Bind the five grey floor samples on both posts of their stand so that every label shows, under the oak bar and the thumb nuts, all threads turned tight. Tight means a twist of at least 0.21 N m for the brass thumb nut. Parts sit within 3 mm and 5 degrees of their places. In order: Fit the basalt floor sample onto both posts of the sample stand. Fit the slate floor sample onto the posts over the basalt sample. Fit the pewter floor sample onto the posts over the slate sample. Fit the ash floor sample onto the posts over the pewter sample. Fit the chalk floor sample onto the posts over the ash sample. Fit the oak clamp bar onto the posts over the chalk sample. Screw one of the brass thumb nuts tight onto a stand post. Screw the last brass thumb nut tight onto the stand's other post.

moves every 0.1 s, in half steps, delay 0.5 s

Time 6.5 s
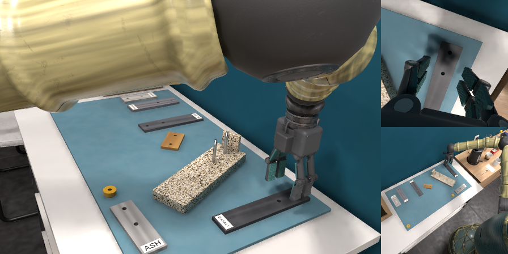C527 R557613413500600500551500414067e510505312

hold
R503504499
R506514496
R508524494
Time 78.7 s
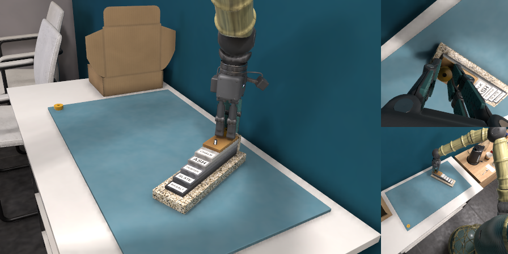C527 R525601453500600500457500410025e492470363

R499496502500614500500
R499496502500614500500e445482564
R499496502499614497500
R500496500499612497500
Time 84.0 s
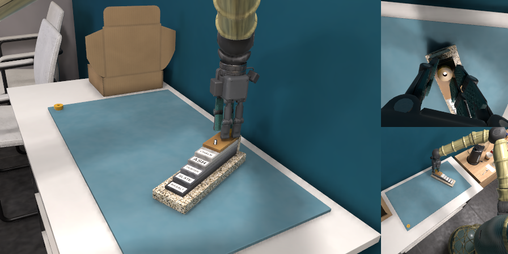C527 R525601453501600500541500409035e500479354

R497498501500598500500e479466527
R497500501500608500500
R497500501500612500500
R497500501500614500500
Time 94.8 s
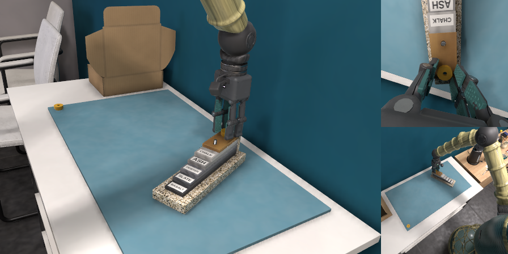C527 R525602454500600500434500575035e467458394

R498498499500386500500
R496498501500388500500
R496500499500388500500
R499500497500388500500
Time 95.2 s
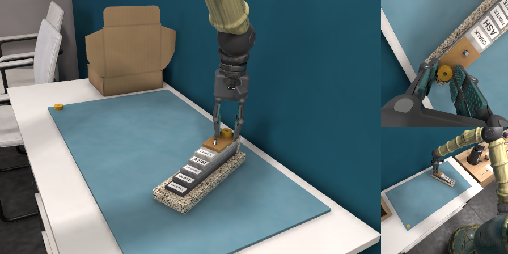C527 R525602454500600500400500499035e479461379

R501500498500388500500
R498500499500386500500e540548454
R498500499500388500500
R498500499500392500500
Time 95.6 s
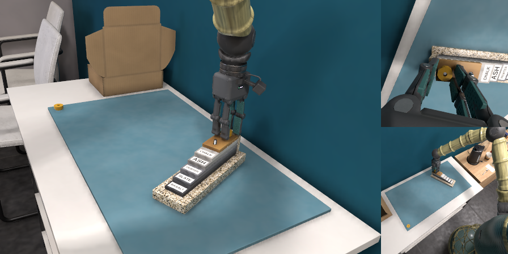C527 R525601453500600500436500423035e490469366

R498500499498406499500
R498498499500426500500e518530478
R498498499500474500500
R498500499500526500480
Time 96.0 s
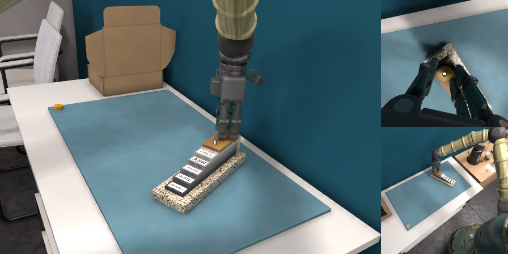C527 R525602453500600500517500401035e499478355

R497498501500570500500
R497498503500596500500e479466525
R497498501500608500500
R497498501500612500500
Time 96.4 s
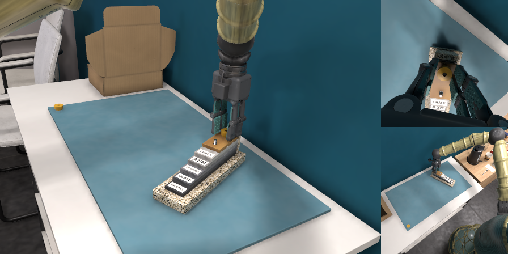C527 R525602453500600500577500436035e504486349

R497496501500614500500
R497496501501612498500e461458542
R497496501501610498500
R499496502500612500500
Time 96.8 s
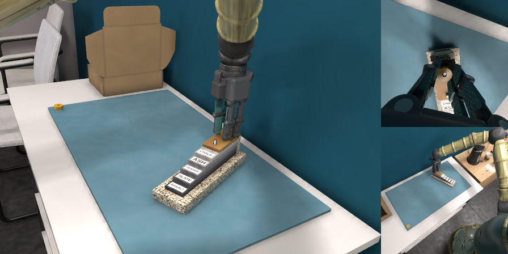C527 R525602453500600500543500410025e501481353

R499496502500612500500
R499496502499610497500
R499496502499612497500
R501496503501612498500
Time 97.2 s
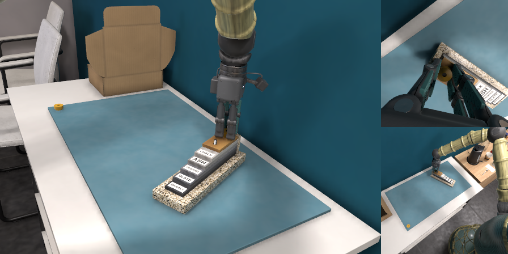C527 R525602453500600500460500408025e494472361

R501496503501612498500
R502496501499610497500
R502496501499596497500e453486554
R502496501499576497500
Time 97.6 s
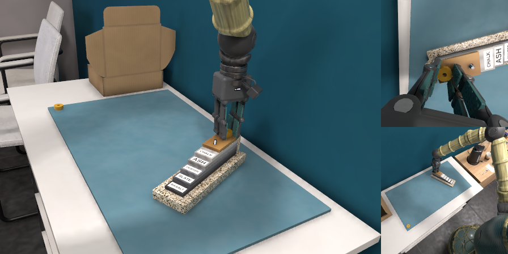C527 R525602453500600500405500469025e484464373

R502496501501566498500
R502496501501564498500
R502496501501562498500
R502496501501562498500
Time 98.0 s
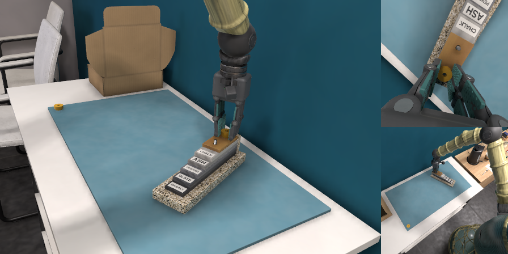C527 R525602453500600500414499551025e472459387

R502496501499550497500
R502496501498534499500
R502496501500526500500
R502496501501522498500
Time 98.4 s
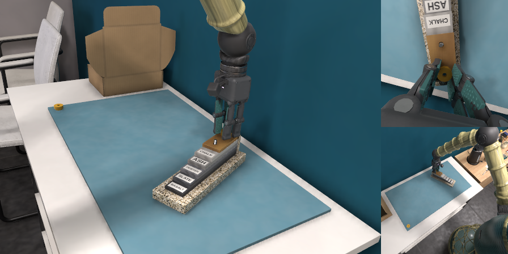C527 R525602453500600500452500588025e465457395

R502496501501522498500
R502496501501522498500
R500496500500522500500
R500496500500522500500
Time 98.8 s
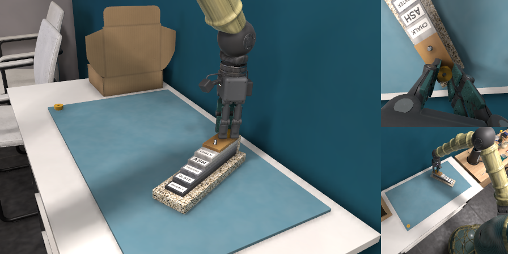C527 R525603454500600500486500599025e460457401

R500496500499524497500
R501496498499524497500
R500496500500522500500
R501496498500522500500
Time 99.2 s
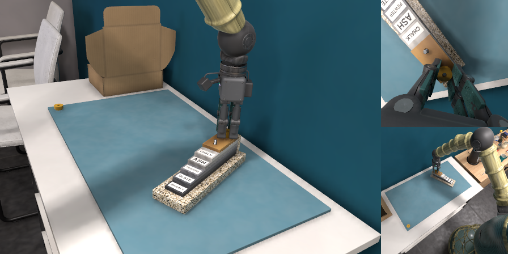C527 R525603454500600500502500600025e458457404

R501496498500524500500
R500496500500524500500
R500496500500522500500
R498498499500498500500
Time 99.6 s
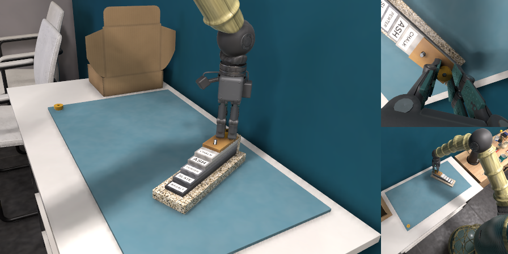C527 R524603454500600500518500598025e455458407

hold
hold
hold
hold
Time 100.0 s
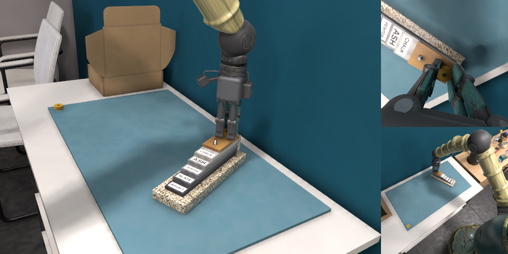C527 R525603454500600500533500594026e453458409

R498498499500508500500
R500498500500516500500
R500498500500516500500
hold
hold
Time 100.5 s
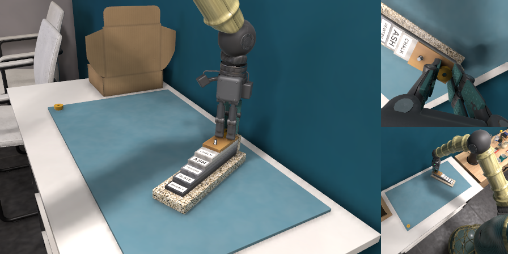C527 R525603454500600500533500595025e453458409

R498498499500504500512
hold
hold
R500500500
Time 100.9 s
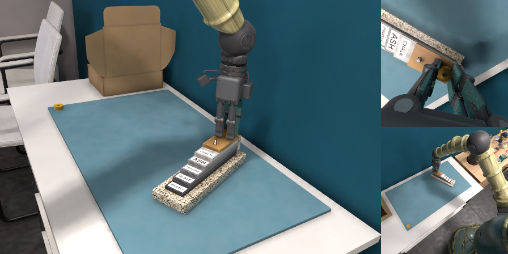C527 R525603454499600500538500592026e452459410

R500498500
R498486499
R492474504
R470470515499496497500
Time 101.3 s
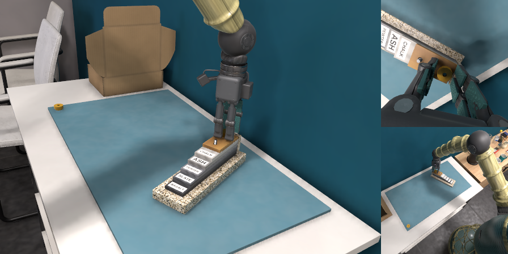C527 R524602453499600500540500592038e452458410

R442474529499492497500
R414488543500480500500
R399502551500468500500
R394510554500462500500
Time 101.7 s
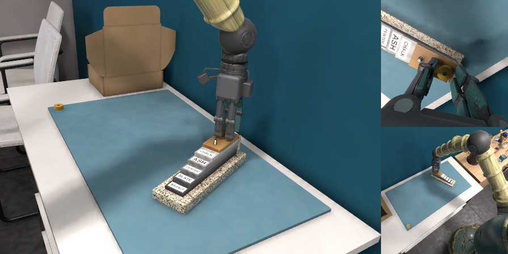C527 R524601454499600500540500592038e452458410

R392512555499458502500
R392512555499456502500
R392512555499456502500
R393512556500456500500
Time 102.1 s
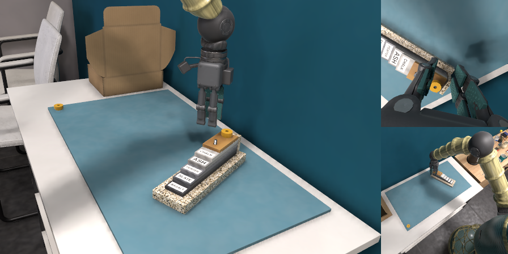C527 R510597461500600500530500596038e443453412

R393512556500458500500
R392512555499458502500
R392512555501456503509
R393512556501456503500
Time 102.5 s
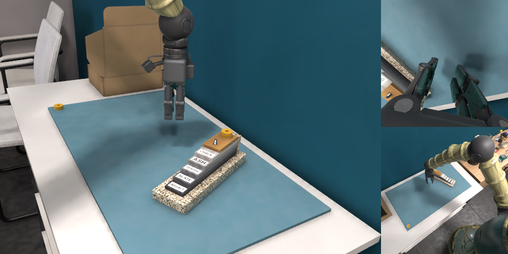C527 R487600473500600500498500600038e432451416

R393512556500458500500
R392512555500458500500
R392512555499456502500
R393512556501456503500
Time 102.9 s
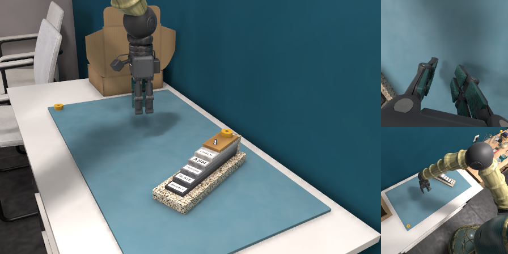C527 R463602486501600499465501594038e422451421

R393512556502458501500
R393512557500456500500
R392512555500456500500
R394514554501460503500
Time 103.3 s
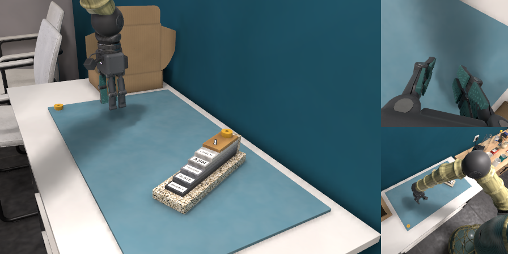C527 R439605498501600499437501577047e413454426

R398514553501464503500e474530527
R409516546500476500500e489532526
R427518537500488500500e494530523
R455520523501494503500e500524519
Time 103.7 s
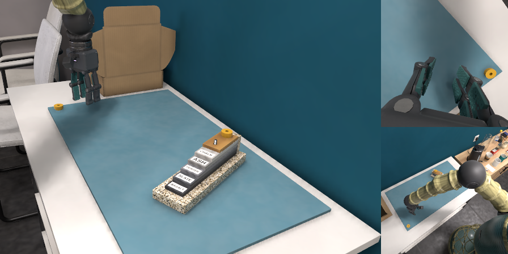C527 R415608510501600499415501552047e404458432

R477518512e506518513
R492512504e508510507
Re504504501
hold
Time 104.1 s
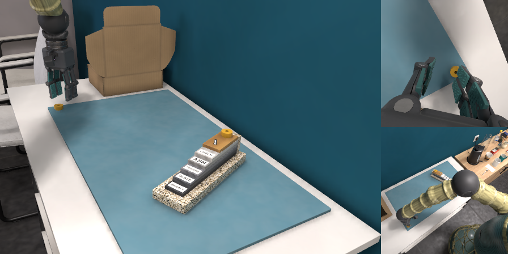C527 R394611521501600499405501532047e397465439

hold
hold
R500500500
hold
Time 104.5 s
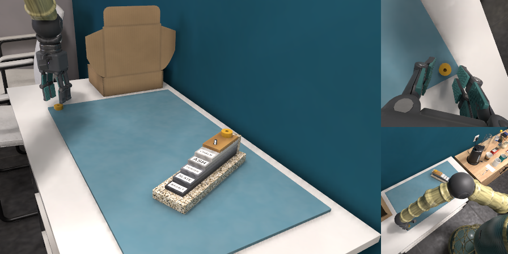C527 R390615524500600500405500530047e397469442

R500500500
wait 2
R499516502
R496530505e513524517
R496536505e524526516
R499532502e517522514
R499518497e506512506
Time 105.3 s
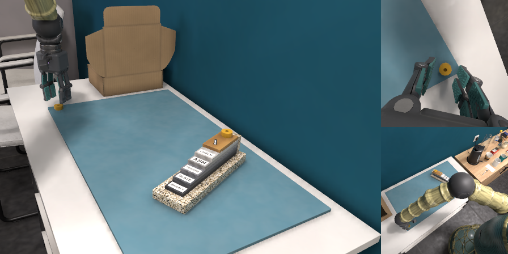C527 R390615524500600500405500530047e398469442

Re501504503
hold
R500498500500500500468
R500500500
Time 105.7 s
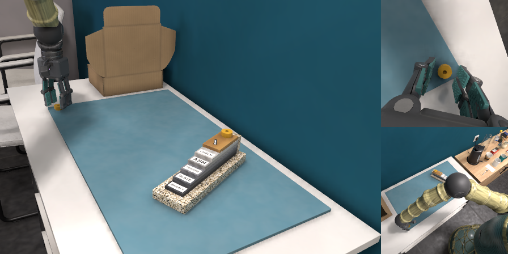C527 R390621525500600500405500530047e400473444

hold
hold
hold
hold
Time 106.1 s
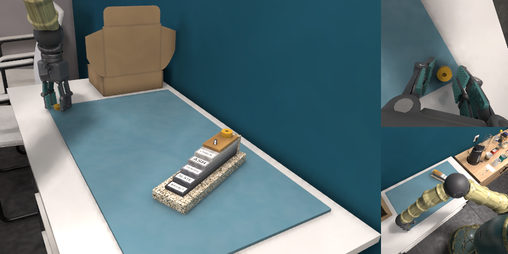C527 R390622524500600500405500530047e401474445

hold
hold
R503488497
R511474493
R532464481500496500500
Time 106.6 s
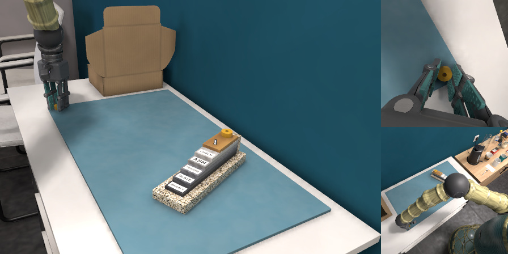C527 R390622525500600500405500530025e401474445

R554464463500490500500
R578466450500478500500
R593470440500466500500
R601474436498458499500e604468446
R602480432498454499500
R601482434498454499500
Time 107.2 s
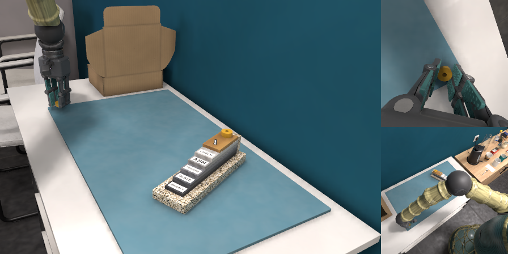C527 R393618522500600500404500529025e403470442

R601482434498454499500
R602482432498454499500
R603482435498456499500
R601482434498456499500
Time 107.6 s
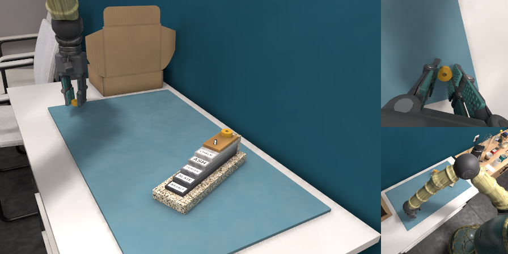C527 R412611510500600501400500506025e421462431

R601482434498454499500e598502414
R601482434501454498500e596508407
R601484434500454500500
R601482436498456499500
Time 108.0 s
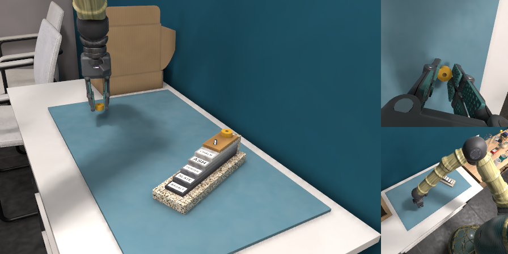C527 R435607495500600500404500470025e444458417

R601482436499456497500
R601482436499454497500
R601482434498454499500e570530395
R601482436498456499500e566536395
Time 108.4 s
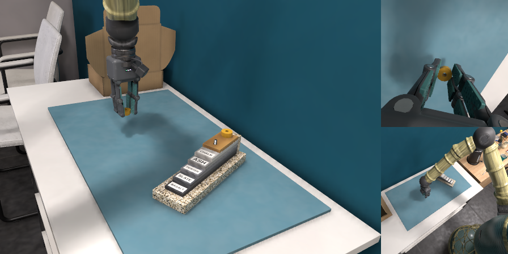C527 R457603480500600501420500440025e465458397

R598486438500458500500
R593486442501462498500
R585488446499468497500
R577492452499476497500e527528435
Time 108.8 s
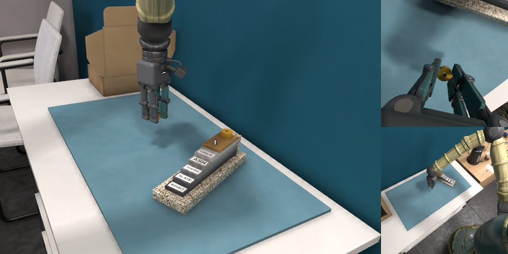C527 R480600466500600500446500416025e482462375

R568496459498486499500e524528447
R549502472e514518469
R528508484
R510504495
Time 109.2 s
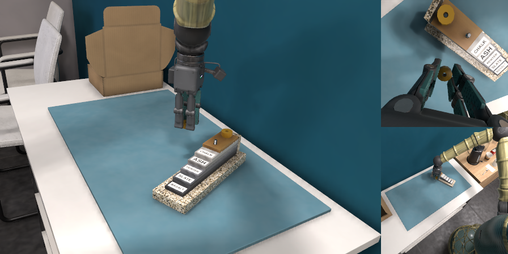C527 R501597451499600501475501403025e494470352

R500500500501500498500
hold
hold
hold
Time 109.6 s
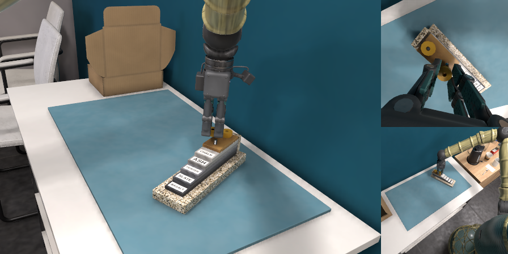C527 R516596442499600500487500401025e500476340

hold
hold
R497496501
hold
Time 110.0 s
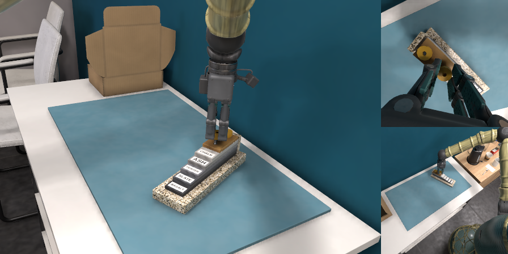C527 R518597441500600500487500401025e500477339

hold
hold
R497502501
R497506501
R497508501
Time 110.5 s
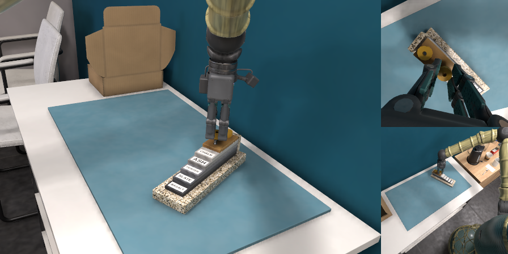C527 R518597441500600500487500401025e500477339

R498510499
R498510499
R498510499
R498508499
hold
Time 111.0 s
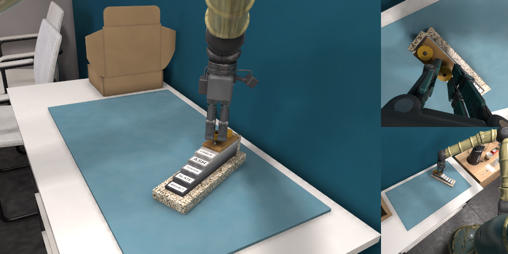C527 R517598442500600500487500401025e500477340

hold
R498500499500526500500
R498500499500556500500e486480518
R498500499500584500500
